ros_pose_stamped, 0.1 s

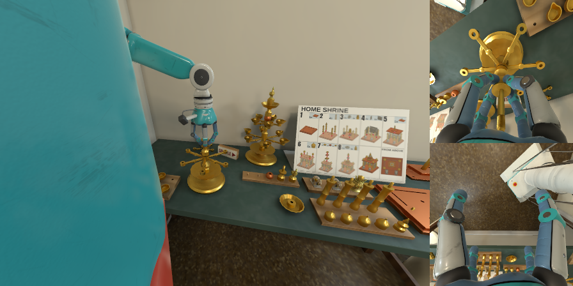R 276 -151 251, 0 0 -100, -8 100 0, 126, tips 0 -73 123, 72 0 123, 0 72 123, -72 0 123. L 317 492 182, 0 0 -100, -92 39 0, 13, tips 0 13 123, 13 0 123, 0 -13 123, -13 0 123. Base. Head 60 28. Camera 121 79 422, 44 76 -47, 87 -50 0
right_pose: {position: {x: 0.2756, y: -0.1507, z: 0.2512}, orientation: {x: -0.042, y: 0.999, z: -0.001, w: 0.002}}
right_gripper: {position: 0.1261}
right_thumb: {thumb_x: 0.0000, thumb_y: -0.0725, thumb_z: 0.1232}
right_index: {index_x: 0.0724, index_y: 0.0000, index_z: 0.1233}
right_middle: {middle_x: 0.0000, middle_y: 0.0724, middle_z: 0.1233}
right_ring: {ring_x: -0.0724, ring_y: 0.0000, ring_z: 0.1233}
left_pose: {position: {x: 0.3173, y: 0.4919, z: 0.1821}, orientation: {x: -0.551, y: 0.835, z: -0.001, w: 0.001}}
left_gripper: {position: 0.0127}
left_thumb: {thumb_x: 0.0000, thumb_y: 0.0126, thumb_z: 0.1231}
left_index: {index_x: 0.0132, index_y: 0.0000, index_z: 0.1228}
left_middle: {middle_x: 0.0000, middle_y: -0.0135, middle_z: 0.1229}
left_ring: {ring_x: -0.0132, ring_y: 0.0000, ring_z: 0.1225}
base: {forward: 0.0000, left: 0.0000, turn_left: 0.000}
head: {pan: 1.048, tilt: 0.492}

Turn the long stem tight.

right_pose: {position: {x: 0.2759, y: -0.1507, z: 0.2512}, orientation: {x: -0.042, y: 0.999, z: -0.001, w: 0.001}}
left_pose: {position: {x: 0.3178, y: 0.4916, z: 0.1821}, orientation: {x: -0.324, y: 0.946, z: -0.001, w: 0.000}}
left_gripper: {position: 0.0005}
left_thumb: {thumb_x: 0.0000, thumb_y: -0.0009, thumb_z: 0.1156}
left_index: {index_x: -0.0048, index_y: 0.0010, index_z: 0.1123}
left_middle: {middle_x: 0.0000, middle_y: 0.0050, middle_z: 0.1124}
left_ring: {ring_x: 0.0038, ring_y: 0.0010, ring_z: 0.1120}
base: {forward: 0.0002, left: 0.0000, turn_left: 0.000}
